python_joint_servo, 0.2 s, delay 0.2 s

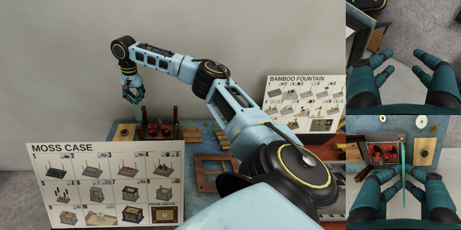R joints 94 32 -83 64 89 -98 -19, 595 -213 293, 3 2 -100, 62 78 3, 0, tips 19 -7 129, 19 7 130, -19 7 130, -19 -6 130. L joints 124 76 -123 104 -82 89 109, 444 394 252, 1 0 -100, 10 100 0, 36, tips 19 26 131, 19 -26 131, -19 -26 131, -19 26 131. Torso joints 750. Base. Head -39 44. Camera 119 -50 654, 56 -45 -70, -62 -78 0
right.servo_j([1.647, 0.552, -1.441, 1.121, 1.551, -1.712, -0.327])
right.gripper.move(0.000)
right.move_thumb(0.019, -0.007, 0.129)
right.move_index(0.019, 0.007, 0.130)
right.move_middle(-0.019, 0.007, 0.130)
right.move_ring(-0.019, -0.006, 0.130)
left.servo_j([2.169, 1.331, -2.142, 1.809, -1.440, 1.545, 1.911])
left.gripper.move(0.036)
left.move_thumb(0.019, 0.026, 0.131)
left.move_index(0.019, -0.026, 0.131)
left.move_middle(-0.019, -0.026, 0.131)
left.move_ring(-0.019, 0.026, 0.131)
torso.move(0.750)
base.move(0.000, 0.000, 0.000)
head.move(-0.675, 0.769)

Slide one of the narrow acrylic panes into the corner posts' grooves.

right.servo_j([1.606, 0.557, -1.456, 1.126, 1.544, -1.669, -0.328])
right.move_thumb(0.018, 0.012, 0.118)
right.move_index(0.020, -0.027, 0.104)
right.move_middle(-0.018, -0.027, 0.104)
right.move_ring(-0.018, 0.028, 0.105)
left.servo_j([2.167, 1.330, -2.142, 1.809, -1.440, 1.543, 1.911])
left.move_ring(-0.019, 0.025, 0.131)
